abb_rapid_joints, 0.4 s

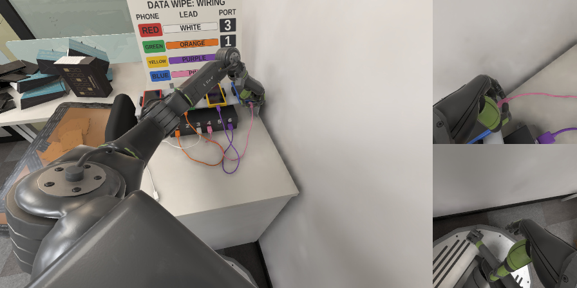R joints -16 3 -2 25 28 0 65, 43 -219 411, 13 57 -81, 9 -82 -57, 96, tips 15 -12 123, 21 106 124, 4 106 125, -13 107 122, -28 104 102. L joints 59 34 -33 64 -111 77 145, 625 274 983, 1 1 -100, -71 71 0, 2, tips 17 -35 106, 19 -58 108, 6 -45 63, -10 -43 56, -22 -42 51. Torso joints 470. Base. Head 37 50. Camera 83 47 1434, 52 38 -77, 60 -80 0
T_ROB_R: MoveAbsJ [-16.4,3.0,-2.2,25.1,28.1,0.2,65.2], vmax, fine, tool0;
T_ROB_R: g_MoveTo 96.0;
T_ROB_R: Set_thumb [15.0,-12.1,123.1];
T_ROB_R: Set_index [21.1,105.7,124.2];
T_ROB_R: Set_middle [4.0,106.4,125.3];
T_ROB_R: Set_ring [-12.5,106.7,121.6];
T_ROB_R: Set_little [-28.1,104.4,102.2];
T_ROB_L: MoveAbsJ [58.6,34.2,-33.2,64.0,-111.4,77.0,145.2], vmax, fine, tool0;
T_ROB_L: g_MoveTo 2.0;
T_ROB_L: Set_thumb [17.2,-34.7,106.2];
T_ROB_L: Set_index [18.8,-58.1,107.8];
T_ROB_L: Set_middle [6.4,-45.2,62.7];
T_ROB_L: Set_ring [-10.3,-43.1,56.0];
T_ROB_L: Set_little [-21.8,-41.8,51.0];
Set_torso [469.8];
Set_base [0.0,0.0,0.0];
Set_head [36.6,50.0];

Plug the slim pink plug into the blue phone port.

T_ROB_R: Set_thumb [14.9,-12.0,123.1];
T_ROB_R: Set_index [21.1,105.6,124.3];
T_ROB_R: Set_ring [-12.6,106.7,121.6];
T_ROB_L: MoveAbsJ [58.3,34.5,-33.1,65.3,-111.4,77.3,146.1], vmax, fine, tool0;
T_ROB_L: g_MoveTo 0.5;
T_ROB_L: Set_thumb [18.4,-52.5,94.5];
T_ROB_L: Set_index [22.5,-40.1,95.3];
T_ROB_L: Set_middle [6.4,-44.4,63.2];
T_ROB_L: Set_ring [-10.6,-42.7,55.6];
T_ROB_L: Set_little [-21.4,-41.7,50.9];
Set_base [0.1,0.1,0.0];
